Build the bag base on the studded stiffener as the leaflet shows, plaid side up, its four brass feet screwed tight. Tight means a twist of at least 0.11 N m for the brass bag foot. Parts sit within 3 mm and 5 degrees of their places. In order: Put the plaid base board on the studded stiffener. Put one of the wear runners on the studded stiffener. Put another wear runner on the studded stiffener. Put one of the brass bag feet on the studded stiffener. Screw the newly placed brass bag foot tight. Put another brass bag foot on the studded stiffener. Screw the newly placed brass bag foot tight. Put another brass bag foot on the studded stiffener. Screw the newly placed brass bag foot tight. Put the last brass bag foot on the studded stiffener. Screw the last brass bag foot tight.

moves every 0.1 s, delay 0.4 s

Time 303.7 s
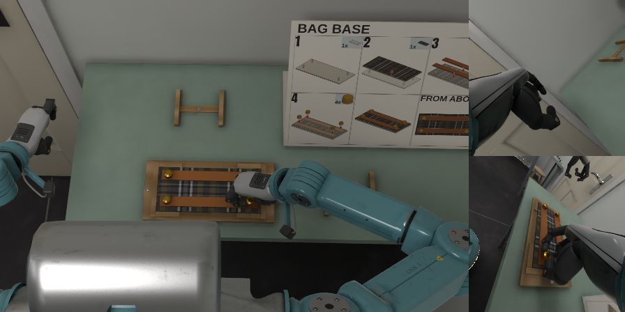C567 R503819360500600500411500545000t508536606i528557609m507545570e585756313 L401796393509591541481542411019t517477606i517430608m506457574e337749304

Rt507506496i495493495
Rt507507496
hold
Rt504507497i499491496
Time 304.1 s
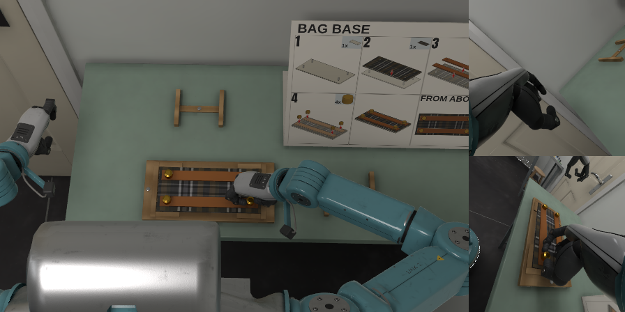C567 R503819360500600500411499545002t511535607i525559610m507545570e585756313 L401796393509591541481542411019t517477606i517430608m506457574e337749304

Rt501498500i498501499
Rt501497500i499504499
Rt500497500i501504499
Rt496498500i505502500
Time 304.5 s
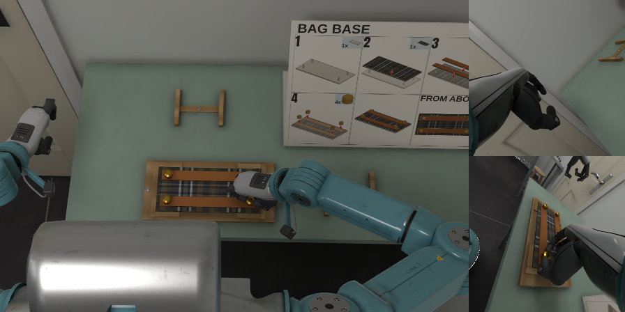C567 R503819360500600500411499545004t518534606i519561609m507545570e585756313 L401796393509591541481542411019t517477606i517430608m506457574e337749304

Rt491500500i509499500
Rt488502500i511496500
Rt491503500i507495500
Rt497505500i501494499
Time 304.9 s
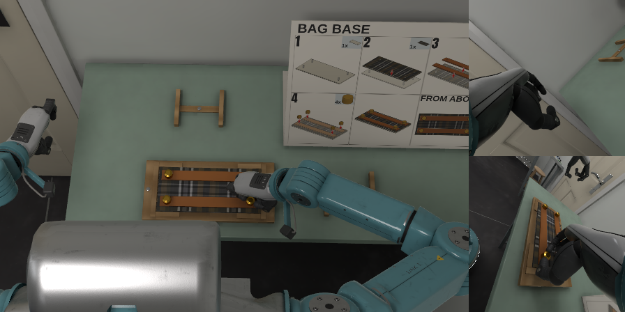C567 R503819360500600500411500545009t519531606i518564608m507545570e585756313 L401796393509591541481542411019t517477606i517430608m506457574e337749304

Rt503508499i496492498
Rt506510498i494490497
Rt507506498i496493497
Ri496494497
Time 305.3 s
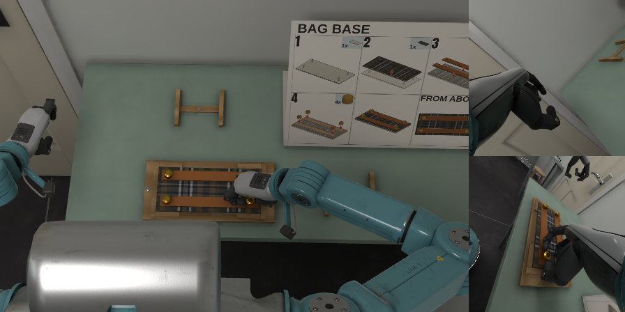C567 R503819360500600500411500545006t507532606i529561609m507545570e585756313 L401796393509591541481542411019t517477606i517430608m506457574e337749304

Rt507505497
Rt507505497i495494496
Rt507506497i495494496
Rt508506496
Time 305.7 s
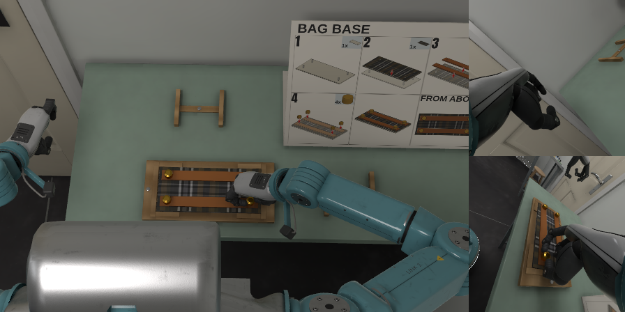C567 R503819360500600500411499545000t508536607i527557609m507545570e585756313 L401796393509591541481542411019t517477606i517430608m506457574e337749304

Rt507507496i496493496
Rt506507496i496492495
Rt505507496
Rt502499500i498500499
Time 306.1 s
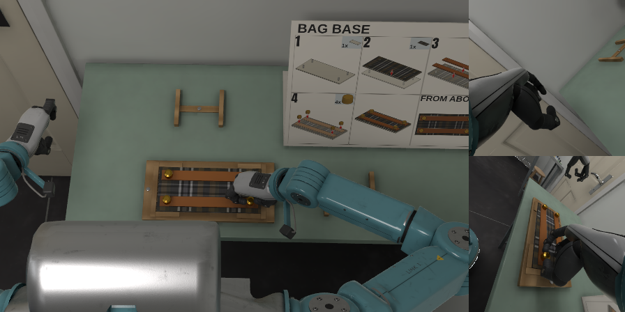C567 R503819360499600500411499545003t512534607i524559609m507545570e585756313 L401796393509591541481542411019t517477606i517430608m506457574e337749304

Rt501498499i500503499
Rt500497499i500504499
Rt497498500i503502500
Rt492499500i507500500
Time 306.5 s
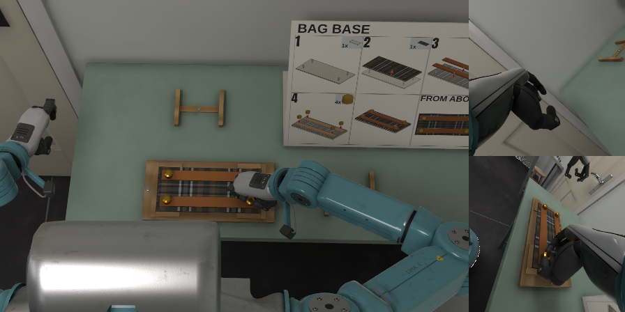C567 R503819360500600500411499545005t518533607i518561609m507545569e585756313 L401796393509591541481542411019t517477606i517430608m506457574e337749304

Rt489501501i510497500
Rt490503500i509496500
Rt495504500i504495500
Rt501507499i499493498
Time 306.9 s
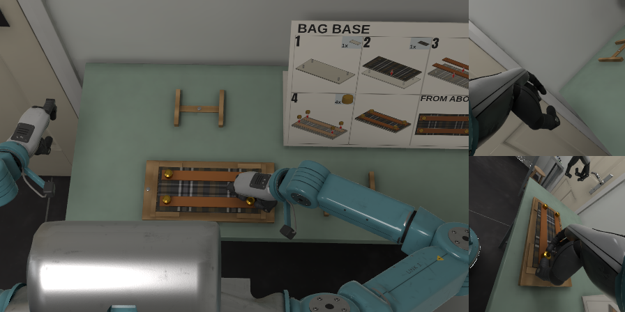C567 R503819360500600500411500545009t518530606i518564608m507545570e585756313 L401796393509591541481542411019t517477606i517430608m506457574e337749304

Rt506509498i495491497
Rt507507498i495492497
hold
Rt507505498
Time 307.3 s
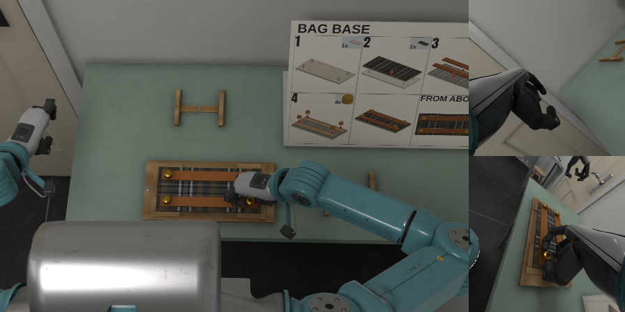C567 R503819360500600500411500545005t506533606i529560609m507545570e585756313 L401796393509591541481542411019t517477606i517430608m506457574e337749304

Ri495494496
Rt507506497
Rt508506496i495494496
Ri495493496
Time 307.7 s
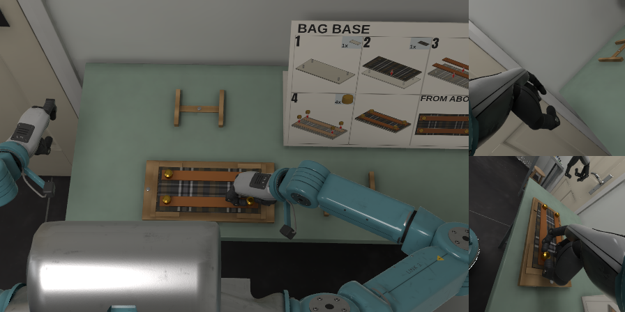C567 R503819360500600500411499545001t509536607i527557609m507545570e585756313 L401796393509591541481542411019t517477606i517430608m506457574e337749304

Rt507507496
hold
Rt502499500i499499499
Rt501498500i499502499
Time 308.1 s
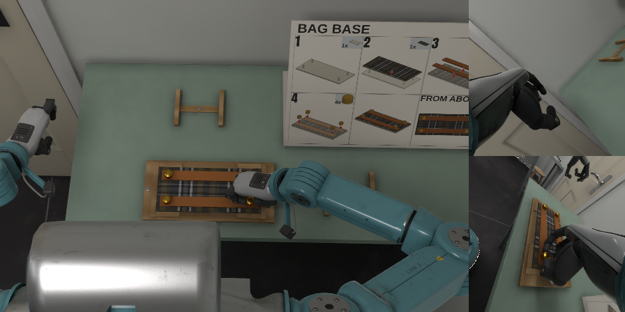C567 R503819360500600500411499545003t513534607i524559609m507545570e585756313 L401796393509591541481542411019t517477606i517430608m506457574e337749304

Rt501497499i499504499
Rt499498499i501503499
Rt495499500i505501500
Rt490501500i509498500
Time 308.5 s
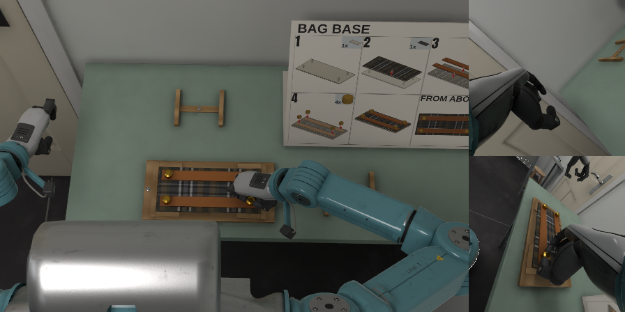C567 R503819360500600500411500545005t518533607i519561609m507545570e585756313 L401796393509591541481542411019t517477606i517430608m506457574e337749304

Rt488502500i510496500
Rt492503500i506495500
Rt499506500i501494499
Rt504509499i496492498
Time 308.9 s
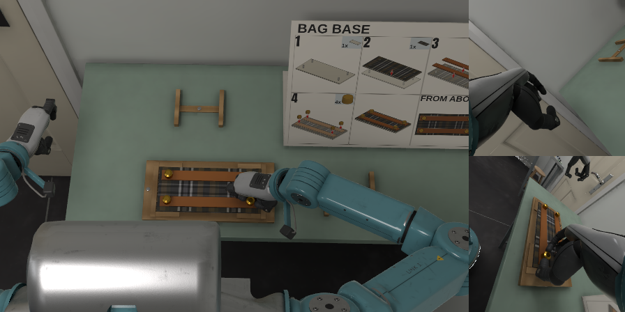C567 R503819360500600500411500545009t517530606i520564609m507545570e585756313 L401796393509591541481542411019t517477606i517430608m506457574e337749304

Rt507510498i495491497
Rt506506498
R500501500t507505498i496494497
Rt507505497i495494496
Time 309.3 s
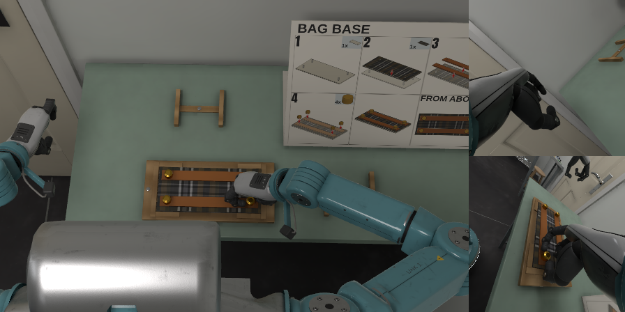C567 R503819360500600500411500545003t506534606i529559608m507545570e585756313 L401796393509591541481542411019t517477606i517430608m506457574e337749304

Rt507505497i494494496
Rt507506496
Rt508506496i495494495
Ri496493495
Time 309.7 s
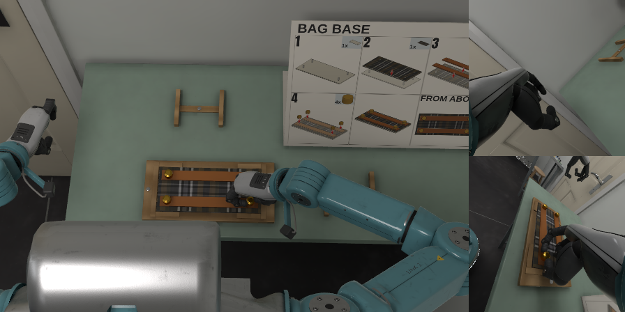C567 R503819360500600500411499545000t509536607i528557609m507545570e585756313 L401796393509591541481542411019t517477606i517430608m506457574e337749304

Rt507507496
hold
Rt501499500i498500499
Rt501497500i499503499
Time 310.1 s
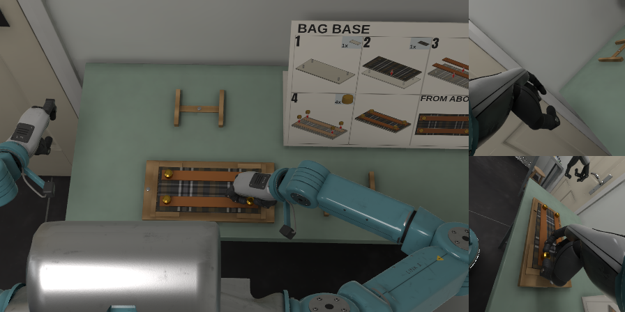C567 R503819360499600500411499545003t513534607i523560610m507545570e585756313 L401796393509591541481542411019t517477606i517430608m506457574e337749304

Rt500497500i499504500
Rt497498500i504502500
Rt492500500i508499500
Rt488502500i510497500
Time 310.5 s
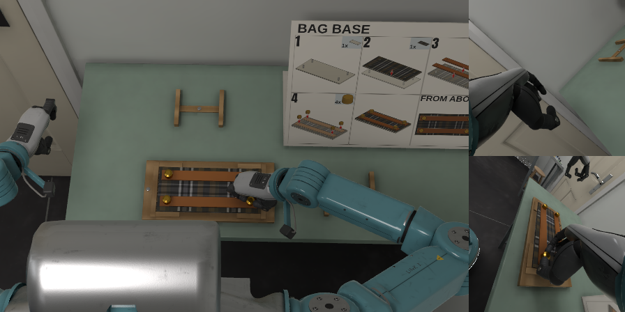C567 R503819360500600500411499545005t518533606i519561609m507545570e585756313 L401796393509591541481542411019t517477606i517430608m506457574e337749304

Rt490503500i508496500
Rt496504499i503495499
Rt503507499i498492498
Rt506509498i495490497
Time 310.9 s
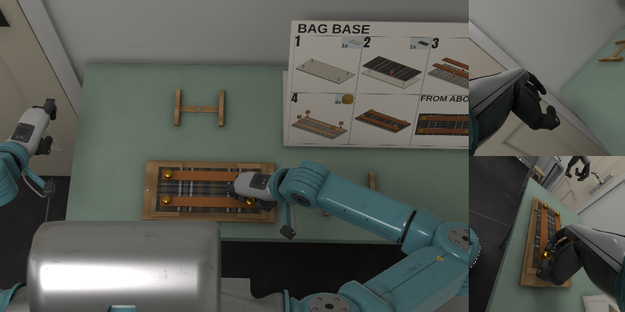C567 R503819360500600500411500545009t515530607i522564609m507545570e585756313 L401796393509591541481542411019t517477606i517430608m506457574e337749304

Rt507507499i495493497
hold
Ri495494496
Rt507505497i495494496
